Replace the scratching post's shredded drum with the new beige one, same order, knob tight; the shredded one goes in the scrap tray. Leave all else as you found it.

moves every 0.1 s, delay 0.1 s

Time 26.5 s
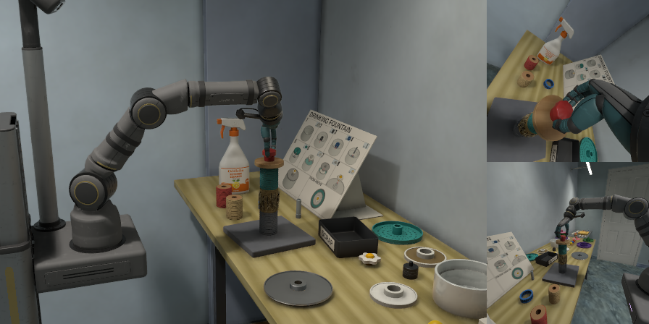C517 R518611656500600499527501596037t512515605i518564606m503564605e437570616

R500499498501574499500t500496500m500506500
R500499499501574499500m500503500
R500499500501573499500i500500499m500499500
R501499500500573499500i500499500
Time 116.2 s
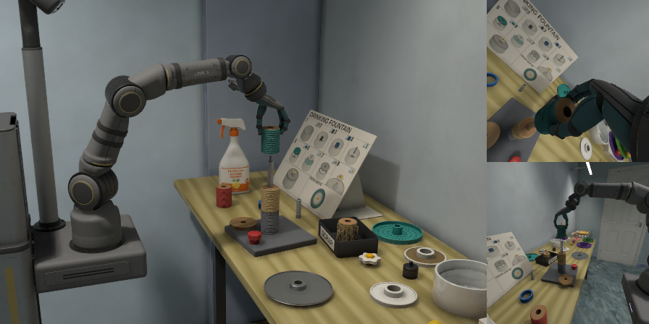C517 R520597658500600500594500533047t512506604i518565605m504565605e426564615

R502523499
R501525499e499500495
R500528499
R500535500
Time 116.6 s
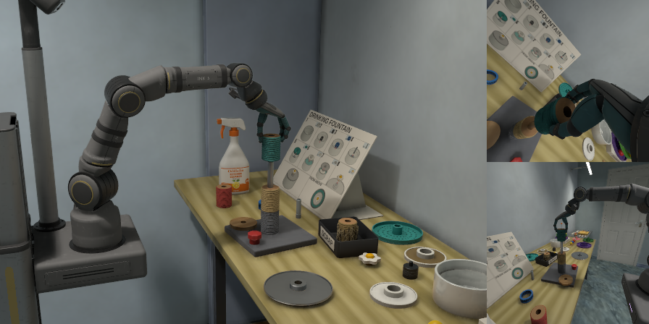C517 R520603658500600500594500533047t512506604i518565605m504565605e425564615

R500542500
R500543500
R500539499
R500530499t502521498
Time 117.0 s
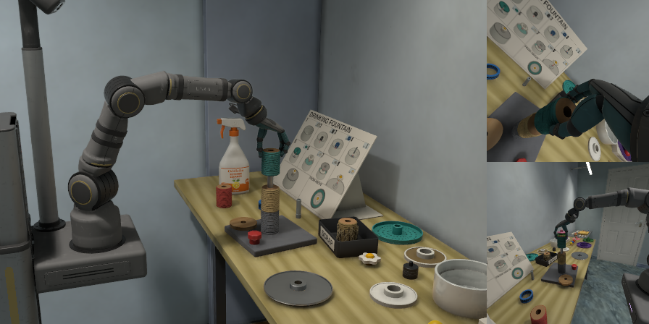C517 R520615658500600500594500533047t512506604i518565605m504565605e426564613

R501521499
R501513500
hold
R500502500
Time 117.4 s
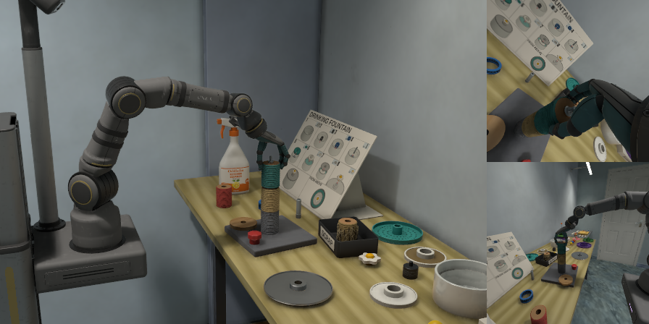C517 R520623658500600500594500533047t513506605i518565605m504565605e426565613

hold
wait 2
Rt501511500i499493499m500496499
R501499500t499500500i500499500m500499500
Rt500499500i500501500m500501500
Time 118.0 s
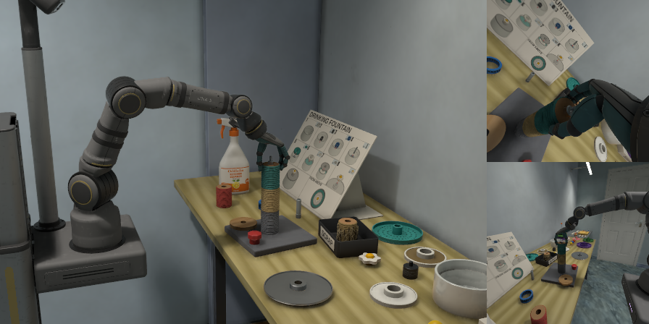C517 R520624658500600500594500533048t513505605i518565605m504565605e426565613

R501497500t500499500i500502500m500502500
R500490500t500499500i500503500m500503500
R499482501t500498500i500503500m500503500
R493482511500498501500t500493500i500511500m500511500
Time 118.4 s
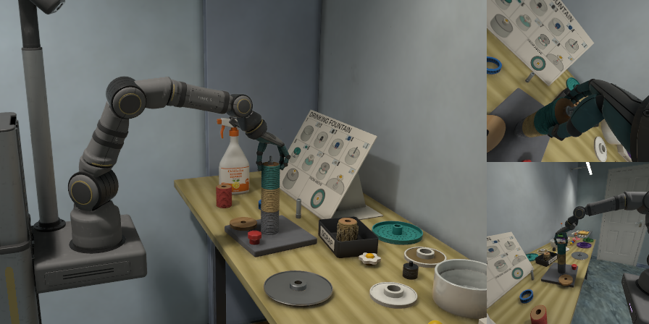C517 R520623658500600500594500533052t513503604i518567605m504567605e427565613

R485490522500497501500t500489499i500516500m500516500
R476511532500495501500t500486497i500517499m500519500
R470532536500494501500t500484494i500517495m500518497
R468550531500494501500t501483491i499516492m500517493
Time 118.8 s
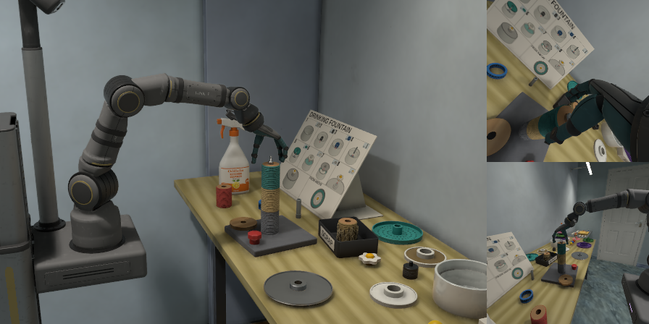C517 R518619662500600500594500535074t513494604i518581606m504580606e425564615

R469561525500494501500t498484490i499518489m500516490
R471567515500494501500t498488491i500516489m500515490
R473570507500494501500t500493494m500511492
R476570499500495501500
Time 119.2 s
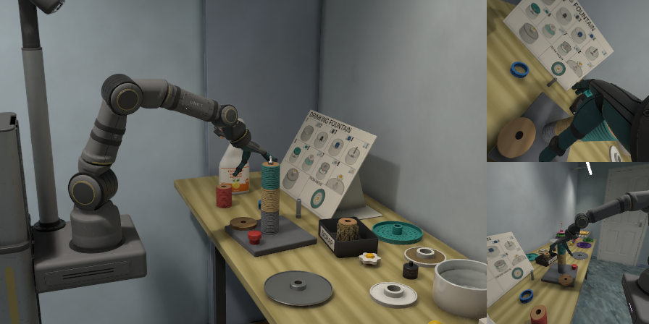C517 R507636672499600499591501541081t512472593i518604595m503604596e424563617

R478566495500495501500
R483554493500496501500
R487541494
R493524495
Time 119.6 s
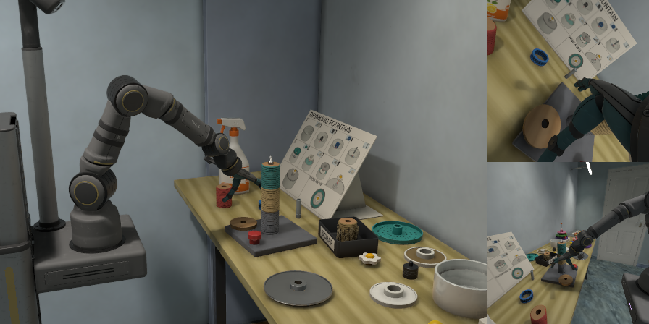C517 R500657671498600499589502546081t513469590i518609591m503610592e427565619

hold
hold
R500501499
hold
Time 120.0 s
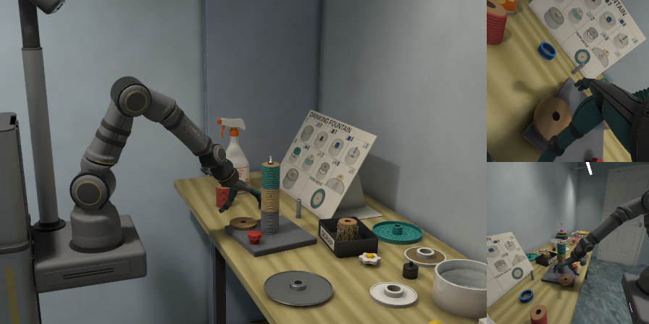C517 R498663670498600499588502547081t513469590i518609591m503610592e428565621

hold
hold
R501505500t500502501i500496502m500497502
R501511500t500504503i500494504m500495504
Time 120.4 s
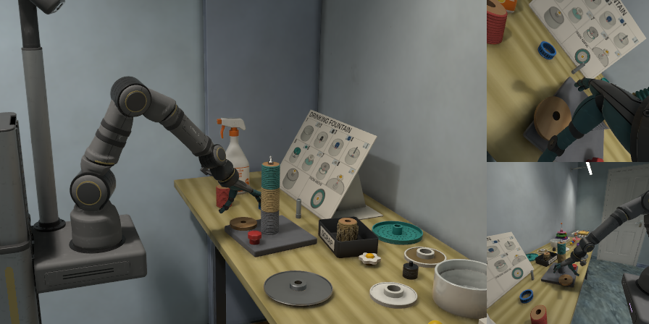C517 R498663670498600499588502547081t513469590i518609591m503610592e428565621

R502520500m500495504
R501525499t500504503i500497503m500495504
R497522497499499500500i500497503m500495504
R493515496t500502502i500497503
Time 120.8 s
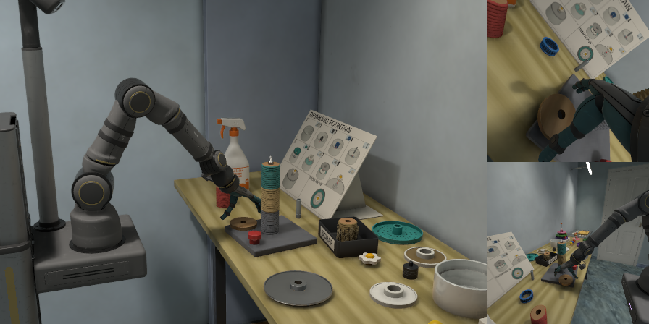C517 R499668670498600499588502547081t513473593i518603595m503604596e430567624

R493507496t500502502
R496503497500500500500t500503502
Rt500501500i500498501m500499500
Rt500505502i500495502m500497501
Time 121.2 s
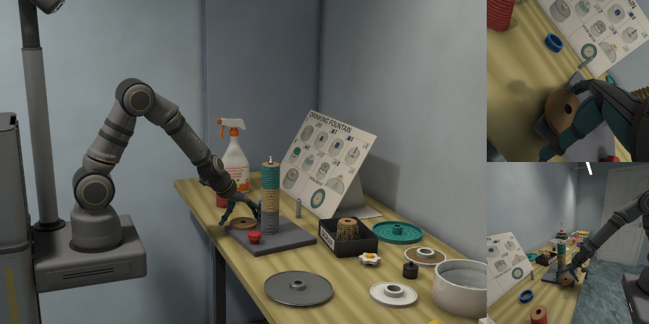C517 R497672669498600498588503548081t513477596i518600598m503601599e430567628

Rt500501501i500500499m500500499
Ri500501499m500501500
Rt502498500i501497502m500497503
Rt503504503i501499501m500497503
Rt503510505i501500501m500496503
